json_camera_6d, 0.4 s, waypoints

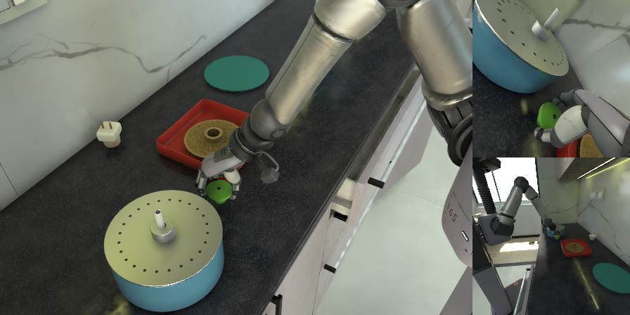R -33 73 845, 3 74 68, -100 0 5, 31, tips 13 15 104, 20 61 105, 5 56 105, -8 34 49. Base. Camera 1492, -3 -73 -68
{"arm": {"position": [-0.033, 0.073, 0.845], "rotation": [-0.034, 0.677, -0.735, -0.999, 0.001, 0.047], "gripper": 0.031, "thumb": [0.013, 0.015, 0.104], "index": [0.020, 0.061, 0.105], "middle": [0.005, 0.056, 0.105], "ring": [-0.008, 0.034, 0.049]}, "base": [0.000, 0.000, 0.000]}

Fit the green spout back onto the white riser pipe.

{"arm": {"position": [-0.058, 0.026, 0.756], "rotation": [0.014, 0.676, -0.737, -0.999, 0.034, 0.012], "gripper": 0.015, "thumb": [0.014, 0.029, 0.102], "index": [0.019, 0.053, 0.104], "middle": [0.005, 0.050, 0.103], "ring": [-0.008, 0.034, 0.048]}, "base": [0.000, 0.000, 0.000]}
